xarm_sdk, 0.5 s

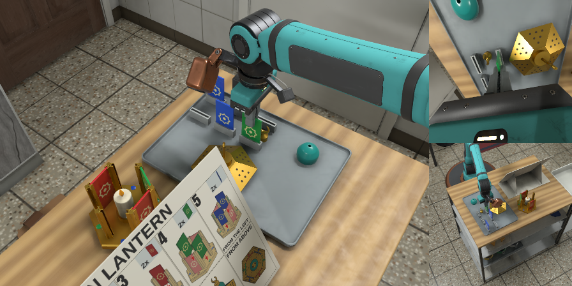R 751 70 894, 0 0 -100, -35 94 0, 3. Base. Camera 259 492 1581, 54 -35 -77, -56 -83 -2
arm.set_servo_cartesian([751.0, 69.7, 894.4, -180.0, 0.0, -159.4])
arm.set_gripper_position(21)
base.move(0.0, 0.0, 0.0)

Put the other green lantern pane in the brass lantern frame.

arm.set_servo_cartesian([752.7, 76.8, 947.5, -179.9, 0.0, -160.4])
arm.set_gripper_position(0)
base.move(0.0, 0.1, 0.0)
